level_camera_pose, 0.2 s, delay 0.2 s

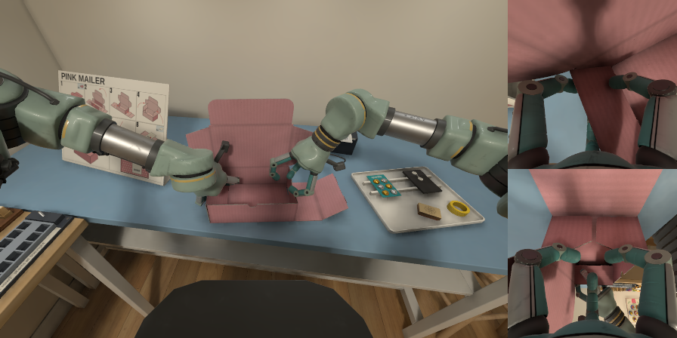R 83 405 401, -48 88 1, -43 -22 -88, 40, tips 0 -27 130, 23 15 131, -26 15 132. L -115 439 433, -2 78 62, 100 0 3, 41, tips 0 35 136, 22 -13 133, -22 -13 133. Base. Head 0 41. Camera 478, 0 66 75, 100 0 0
R521601350452588501457478412040t500500500i500500500m500500500 L471610358498578562600500503041t500500500i500500500m500500500 B500500500 E500500

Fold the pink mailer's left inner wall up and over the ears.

R521604350452587500457476413044t500497503i503500501 L470612361498576565600500503032t500491495i498501498m502501498
